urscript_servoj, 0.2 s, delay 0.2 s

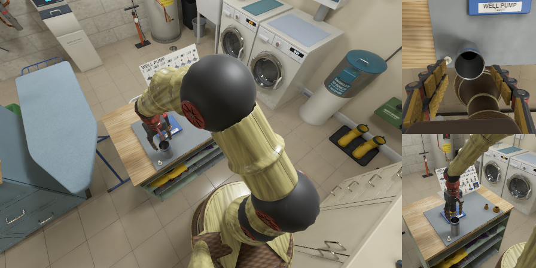R joints -36 8 33 98 -1 40 12, 451 305 991, 2 0 -100, 42 -91 1, 73. Torso joints 258. Camera 40 183 1732, 49 -10 -87, -19 -98 0
servoj([-0.6293, 0.1381, 0.5697, 1.7141, -0.0125, 0.7029, 0.2103])
rq_move(114)
set_torso([0.258])

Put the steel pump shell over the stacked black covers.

servoj([-0.6294, 0.1419, 0.5734, 1.7155, -0.0048, 0.6972, 0.2047])
